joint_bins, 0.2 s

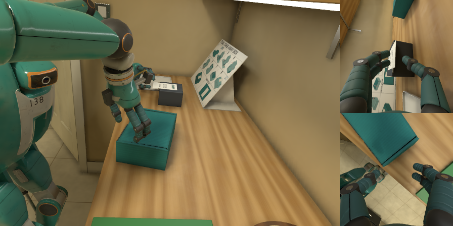R joints 103 71 -85 116 -76 64 -73, 430 -133 156, 10 27 -96, 75 -65 -10, 70, tips 0 -44 144, 12 43 145, -12 43 145. L joints 45 100 -88 97 -132 -54 -142, 428 416 77, 71 -68 -18, -25 0 -97, 25, tips 0 22 146, 12 -21 147, -12 -21 147. Torso joints 478. Base. Camera 516 -632 466, 2 89 -46, 99 3 11

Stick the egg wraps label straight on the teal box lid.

128 128 128 128 128 128 128 142 128 128 128 128 128 128 128 128 128 130 124 130 128 130 132 125 39 128 126 128 128 130 128 128 130 128 128 128 128 128
